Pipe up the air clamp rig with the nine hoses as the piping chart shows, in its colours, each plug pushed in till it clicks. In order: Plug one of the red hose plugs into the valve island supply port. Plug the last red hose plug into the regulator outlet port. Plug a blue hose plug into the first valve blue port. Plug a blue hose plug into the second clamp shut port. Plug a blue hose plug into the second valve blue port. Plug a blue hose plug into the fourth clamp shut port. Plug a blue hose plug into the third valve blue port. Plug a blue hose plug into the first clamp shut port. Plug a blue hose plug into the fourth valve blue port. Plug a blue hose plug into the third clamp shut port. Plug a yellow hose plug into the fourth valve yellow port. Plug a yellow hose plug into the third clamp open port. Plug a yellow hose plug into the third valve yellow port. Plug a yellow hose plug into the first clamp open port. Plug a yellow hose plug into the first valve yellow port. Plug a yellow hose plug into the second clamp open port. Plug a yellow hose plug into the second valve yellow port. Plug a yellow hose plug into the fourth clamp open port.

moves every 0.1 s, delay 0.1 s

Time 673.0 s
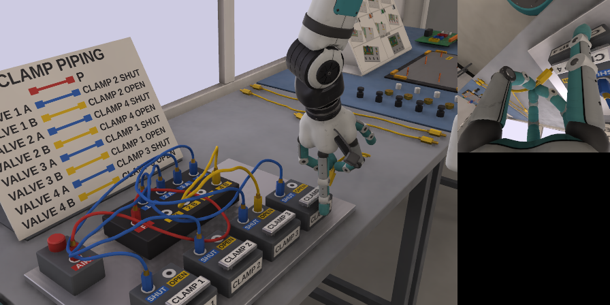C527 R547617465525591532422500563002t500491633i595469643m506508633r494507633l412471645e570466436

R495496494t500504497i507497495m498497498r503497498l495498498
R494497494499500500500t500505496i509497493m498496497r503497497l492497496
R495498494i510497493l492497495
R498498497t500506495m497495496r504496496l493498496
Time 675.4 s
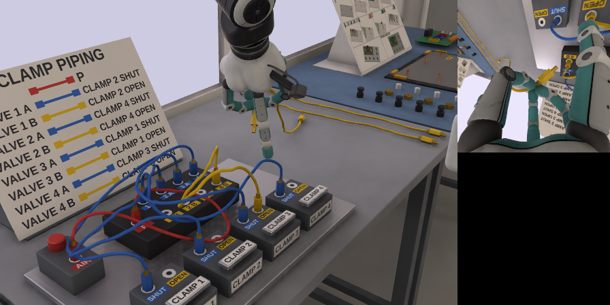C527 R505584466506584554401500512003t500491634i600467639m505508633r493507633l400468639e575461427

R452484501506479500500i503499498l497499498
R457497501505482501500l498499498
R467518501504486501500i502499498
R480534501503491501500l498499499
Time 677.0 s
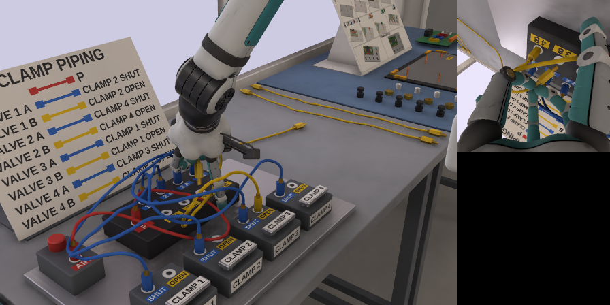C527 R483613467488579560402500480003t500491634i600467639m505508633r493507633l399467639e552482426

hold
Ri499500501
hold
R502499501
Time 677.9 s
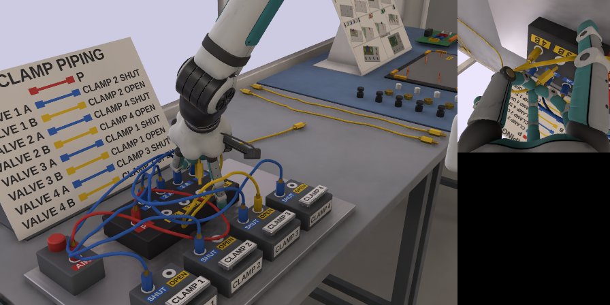C527 R483613467488579560402500480003t500491634i598468640m505508633r493507633l395466636e552482426

R506504498
R506505498
R504504499i500500501
hold
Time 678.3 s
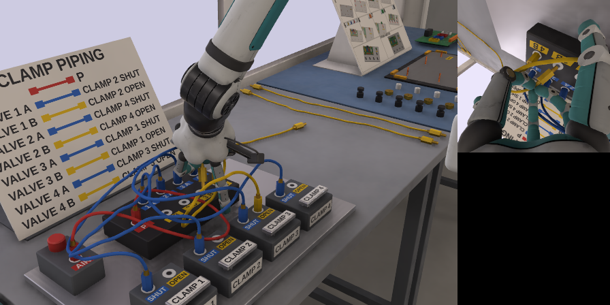C527 R485615466488579560402500480003t500491634i599468639m505508633r493507633l395466636e552482426

hold
hold
hold
R498501502i501500499
R496503504500501501500
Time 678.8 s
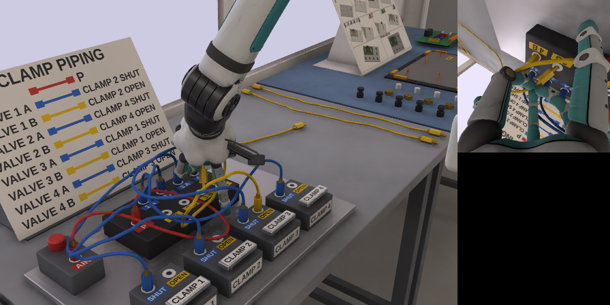C527 R485615466488579560402500480003t500491634i599468640m505508633r493507633l395466636e551483426

R496504505i500500499
R497504504i499500500
R499502502
hold
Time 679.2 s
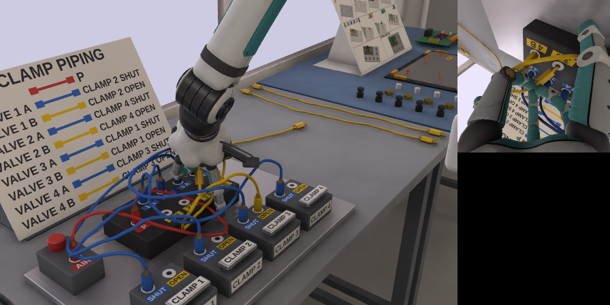C527 R483618468488579561402500481003t500491634i598468640m505508633r493507633l395466636e550485427

hold
hold
R501500501
R500501501
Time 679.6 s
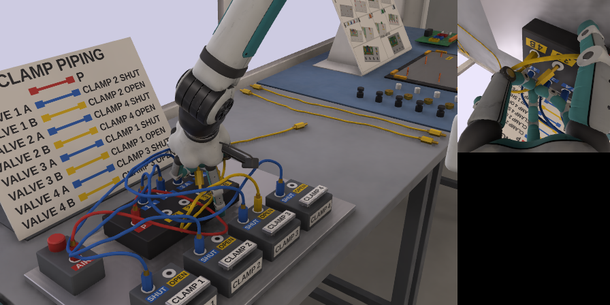C527 R483618468488579561402500481003t500491634i598468640m505508633r493507633l395466636e550485427

hold
R502501499
R502502498
R502503497
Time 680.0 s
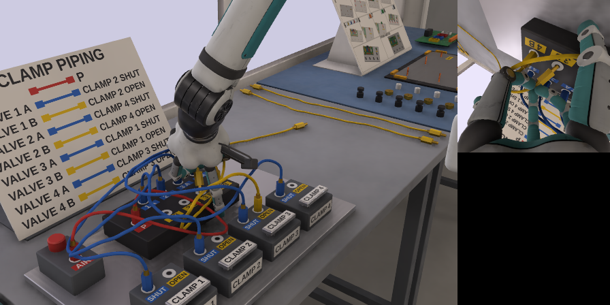C527 R483618468488579561402500481003t500491634i598468640m505508633r493507633l395466636e549486427

R503501496t500505496m498496497
R505499494m497496497r504496496
R505499494t500506495i499501501m497495496
R504499493r505495496l500501500
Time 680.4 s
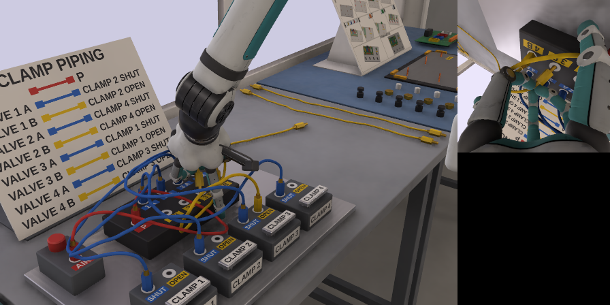C527 R483618466488579561402499481003t500492633i598468640m505508633r494507633l395466636e550485426

R503500493t500507495m497494496
R503500493t500507494r505495495
R503500493t500508494m496493495r505494495l499499499
R503500493i499500501
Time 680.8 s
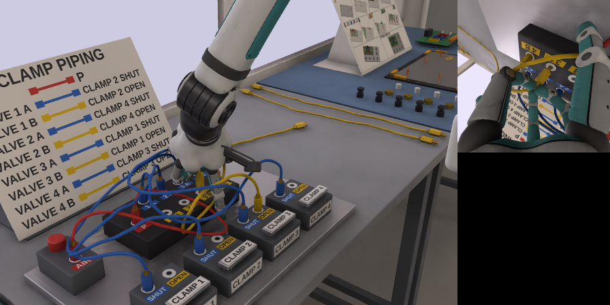C527 R484617463488579561402499481002t500492633i597469641m505508633r494507633l398467639e550484424

R503500493t500505496i500499500m498496497r504496497
R504501494t500504497i503499498m499496498r503497498l496499497
Ri505498497l495499496
R502502499i505499496r504497497
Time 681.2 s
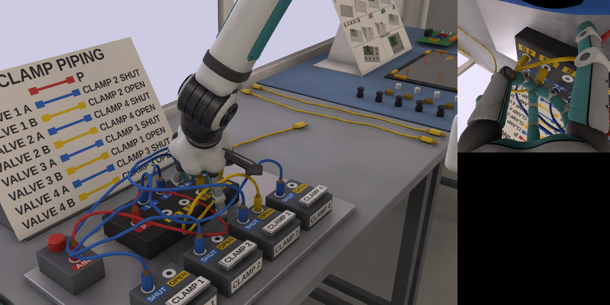C527 R484617461488578561402499481003t500491633i598468640m505509633r493507633l397467638e550484423

Rt500505496i503499498m498495496l496499497
Rt500506496r505496496
Rt500507495i500500501m497494496l498499498
Ri498501501m497494495r505495495
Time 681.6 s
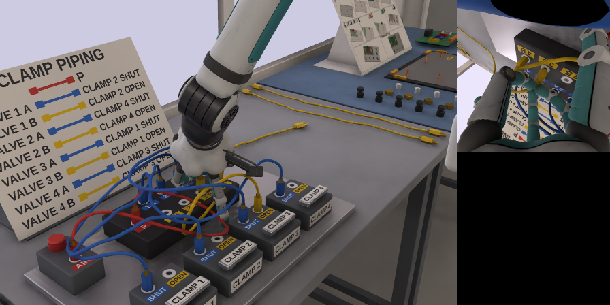C527 R484618461488579561402499481003t500491633i602467638m505509633r493507633l394466636e550484423

Rt500507494m497493495l501500501
R502501501t500508493i499500500r506494494l503501502
Ri497501502m496492494l504501503
R502503501
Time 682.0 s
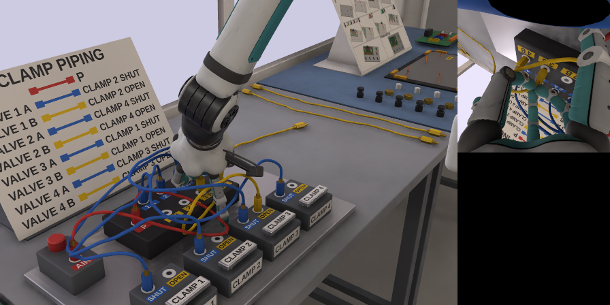C527 R484618461488579561402499481003t500492633i600467639m505509633r493507633l396466637e550484423

R502505501t500509492i495502503m496492493r507494493l504501503
R502507500
R502508500t500510492i496501502m495491493r507493493l503501502
R502509500t500510492i496501502r507493493
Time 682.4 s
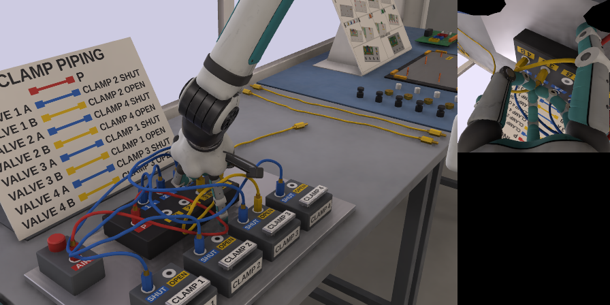C527 R484619461488578561402499481002t500492632i595469642m504509632r493506632l400467640e549485423

R502509500t500511492i496501502m495490493r508492493l502501501
R502507500i496501502l503501501
Rl503501502
Ri498501501l504501502
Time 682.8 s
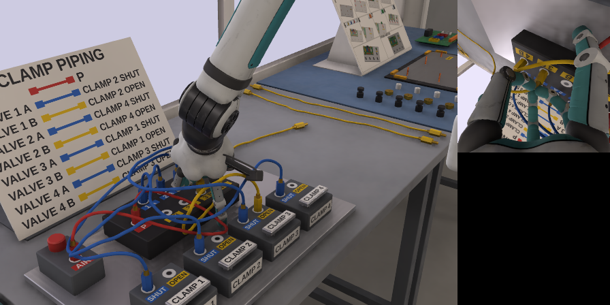C527 R484620461488578561402499481002t500492632i591470644m504509632r493506632l404469642e549486423

Rl505502503
Ri499501501l503501502
R502502500l503501501
R501498501
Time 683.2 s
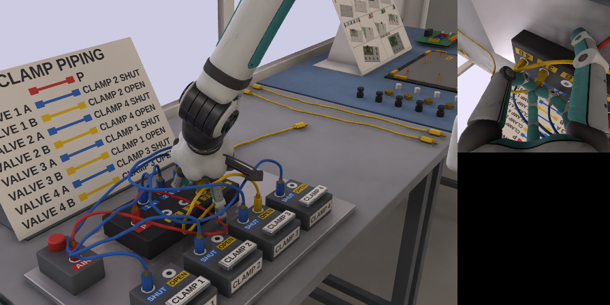C527 R484620461488579561402499481002t500492632i590471645m504509632r493506633l408470644e549486423

R501498501t500506495i505498497m498494495r505496495l496499497
Rt500498498i513495492m502500498r500503498l487496492
Rt500492500i517494490m505505500r497507500l479493486
Rt500491500i516495489m506505500r497508500l484495489
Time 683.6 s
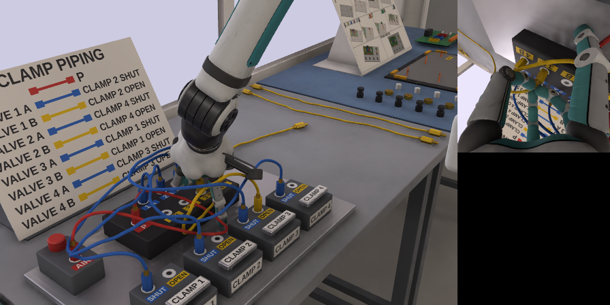C527 R484619461488579561402500481007t500489632i600467639m506510632r492509632l397467638e549486423

Rt500492501i512496491m504504501l490497491
Rt500494501i508498493
Rr499500500
Rl496499496
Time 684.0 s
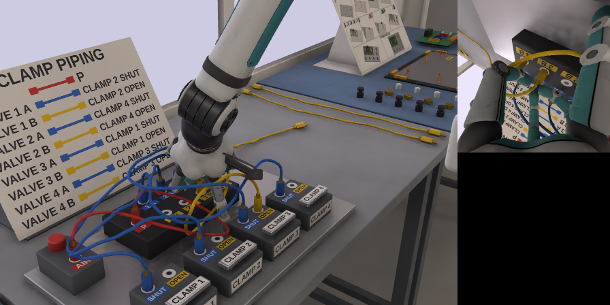C527 R484619461488579561402500481020t500481633i612464630m510514632r490514632l391465633e549485423

Rl496499496
Rt500501500
Rl496498496
Rt500502500
R501497500
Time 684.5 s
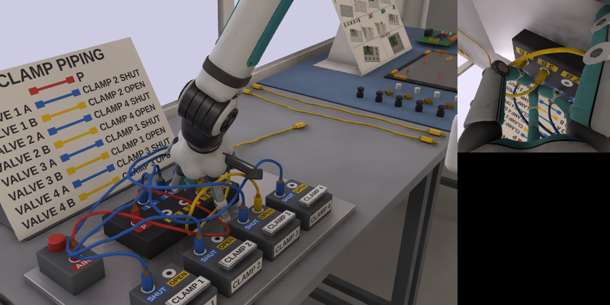C527 R484619462488579561402500481019t500481633i613464629m510514633r490514632l389464631e549485423

R501488500500500499500
R502478500t500501500
R502471501
R501466502t500499500m501502500r499502500
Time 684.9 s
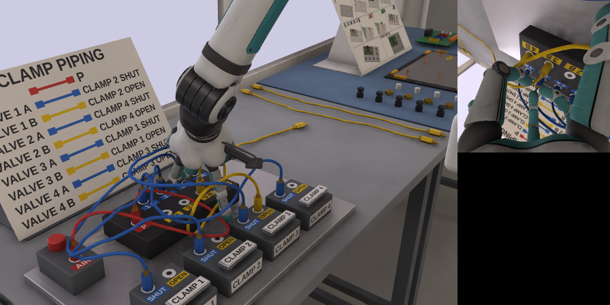C527 R484611462489579561402501481018t500483633i613464629m510514633r490514632l388463630e553480423

R500458503499500500500t500495500m503505500r497505500
R501450504496500500500t500491500m505507500r495507500
R501446506490500498500t500491500m506508500r495508500
R501445508484501497500m504505500
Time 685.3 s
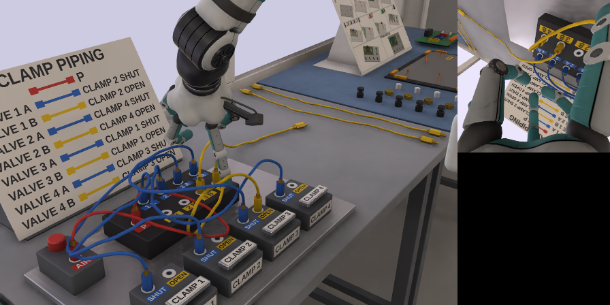C527 R484591463489583554402500481033t500475633i613464629m514520632r486520632l388463630e565468426

R502449514479506497500
R506456520477512497500
R510473525481520499500
R515491529487527500500
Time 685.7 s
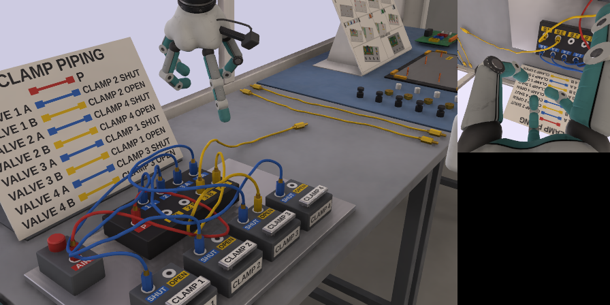C527 R486573470499596528400499499040t500472633i613464629m516522632r484523632l388463630e574462434

R518503531492531500500
R519508532496532501500
R519510531498532501500
R519511531498531501500
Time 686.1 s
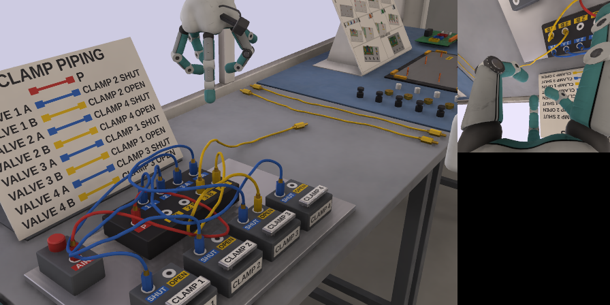C527 R494576484509598517411500546040t500472633i613464629m516522632r484523632l388463630e572465442

R520511531498531501500
R520511531499532501500t500503500m499499500r500499500l499500499
R520511531499532502500t500506500m497496500r503496500
R520512530499531502500m495493500r505493500
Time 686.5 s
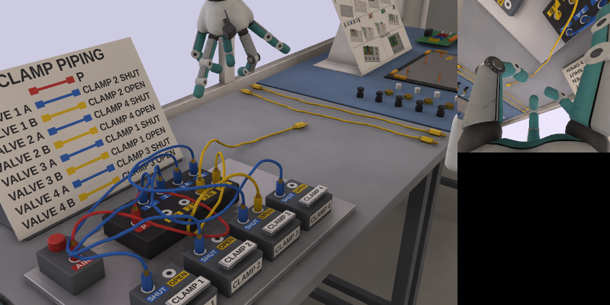C527 R502582497513599509443500582037t500475633i613464629m515521633r484522632l389464630e572468450

R520511530500531502500t500505500m497496500r506492500
R519511530500532502500t500504500m497496500r503496500
R519511530500532502500t500504500m497496500r502496500
R520511530500531503500t500500499m499499499r500499499
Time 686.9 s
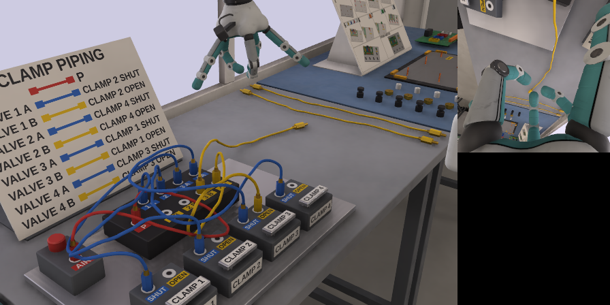C527 R510587511513599501489500599023t500481633i613464629m512516633r489515633l389464631e573472459

R520511530500531503500t500504497i497501503m497497497r503496497l500500499
R519510530501531502500t500501500i499500500m500499500r501500500l498499498
R519511530501531502500t500505498i497501502m498496498r502497498l499500499
R519511529501531503500t500506496i494502505m496494497r503495497l501500501
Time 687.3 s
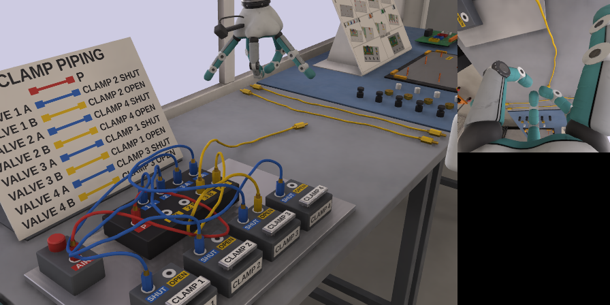C527 R518592524509600496537500593017t500483631i611464630m510513632r491513631l390464631e575475467

R520511529502531502500t500500501i502499499m500500501r499500501l498499498
R520511529502532502500l497499497
R519511529502532502500
R519511529502531501500
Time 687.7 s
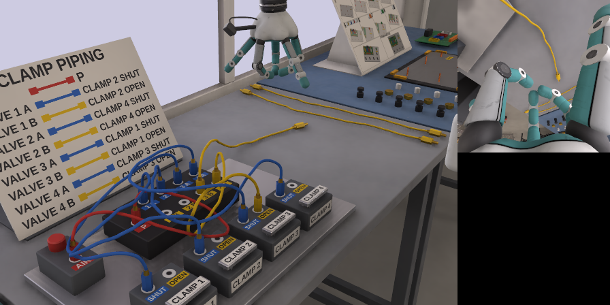C527 R526598537504600495577500564016t500484632i613463629m510513632r490513632l389464631e578479475

R519511529503531501500r500501501l497499497
R518512529503531501500
R517513526502532501500
R515516523502532501500
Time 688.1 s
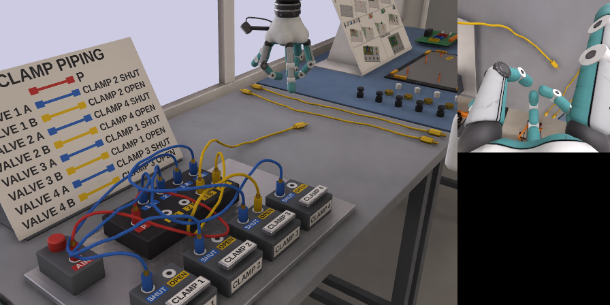C527 R533603550501600497598500520017t500483632i613463629m510513632r490514633l388464630e581484482

R513519519503531500500
R511522515502531500500
R507526510501532500500
R504530506501532500500
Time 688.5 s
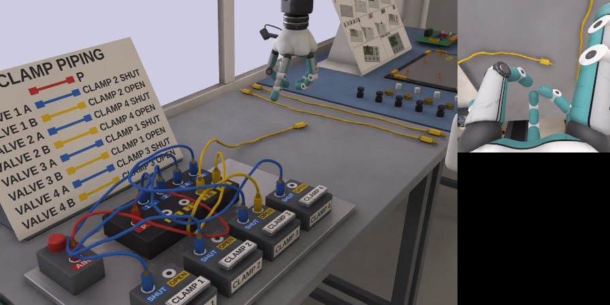C527 R537614558500600499596500472017t500483632i613463629m510513632r490514633l388463630e581491488

R503532502501531500500
R502531499501529500500
R500525499501522500500
R500517499501515500500
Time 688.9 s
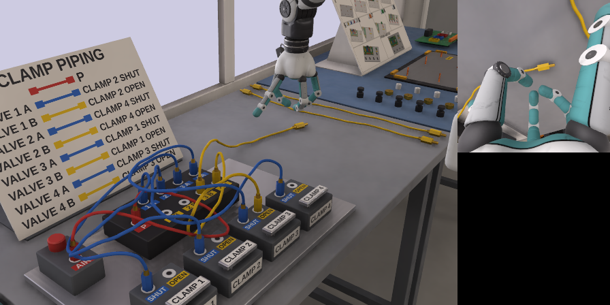C527 R538627558500600500576500435017t500483632i613463629m510513632r490514633l388463630e579500492

R501510499500509500500
R501505499500505500500
R501501499500503500500
R500499499
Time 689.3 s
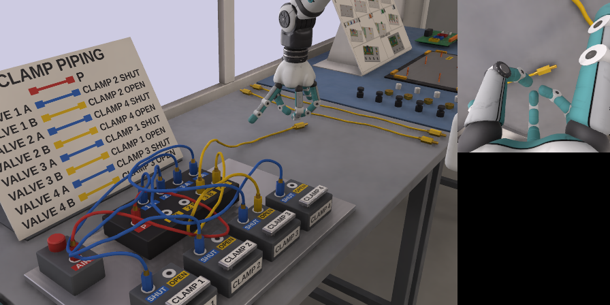C527 R538631558500600500569499427017t500483632i613463629m510513632r490514633l388463630e579502492

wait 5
R500499499
hold
hold
R501499499
hold
R501502500t500498500m501502500r499501500
R501508500501501501500
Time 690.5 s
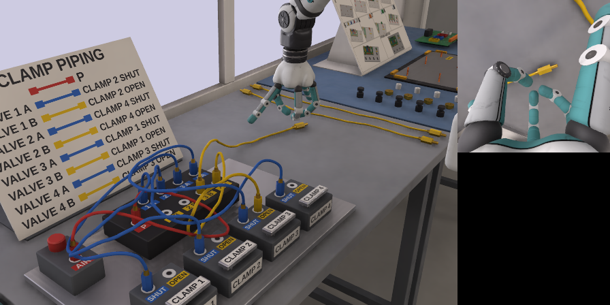C527 R537631558500600500569500427018t500483632i613463629m510513632r490514633l388463630e579502492

R500513500501502501500
R500514500500502500500
R501513500500502500500
R501511500
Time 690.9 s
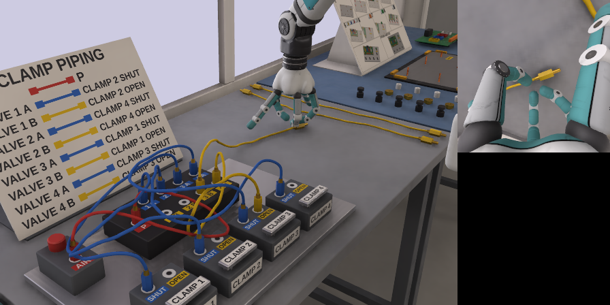C527 R537637558500600500567500426021t500481632i613463629m511515632r489515633l388463630e578506494

R501509499
R501506499
R502503499
R502503499
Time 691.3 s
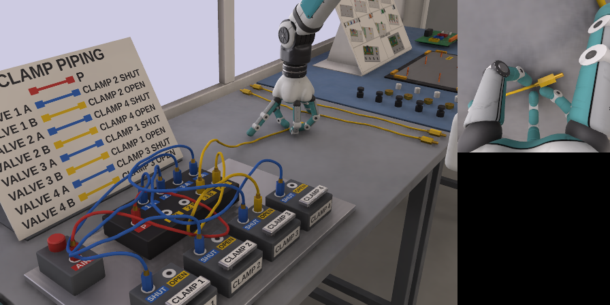C527 R537640559500600500566501425021t500481632i613463629m511515632r489515633l388463630e578508494

R501502499
hold
Rt500501500m499499500r501499500l499500499
Rt500505500m497496500r503496500
hold
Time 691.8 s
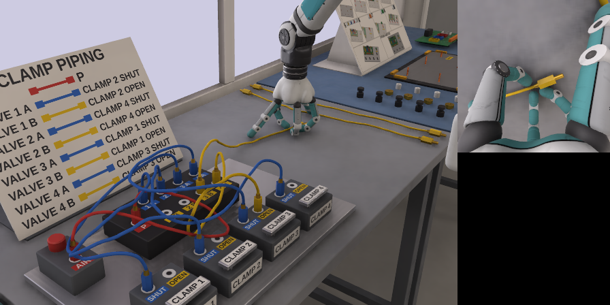C527 R538641558500600500566501425018t500483632i613463629m510514632r490513632l389464631e578509495

Rt500504501
Rt500504501m498496501r503497501
Rt500504501m498496501r502497501
Rt500505500m497496500r503496500
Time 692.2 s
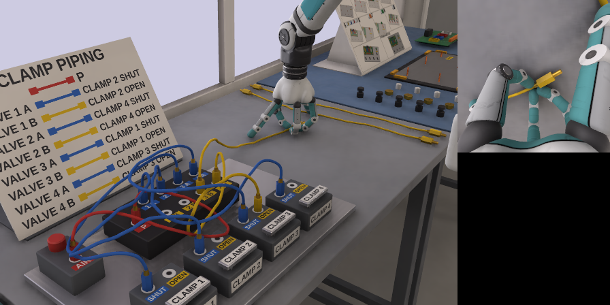C527 R538641559500600501566501425007t500489633i613463629m507510633r493509633l389464631e578509495

Rt500505500m497496500r503496500
Rt500500499m499499499r504495500
Rr504495501
Rt500504497m498497497r503498497
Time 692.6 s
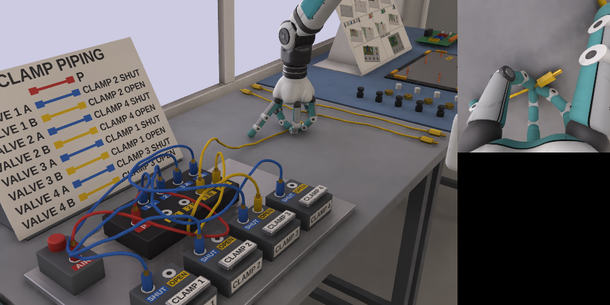C527 R538641558500600501566501425005t500489634i613463629m507508633r494506634l389464631e578509495

Rt500509494i497501502m495494495r504496494l501500501
Rt500513491i494502505m492492493r506494492l504501503
Rt500513491i492503507m492491492r507492492l507502505
Rt500512491i494502505l507502505
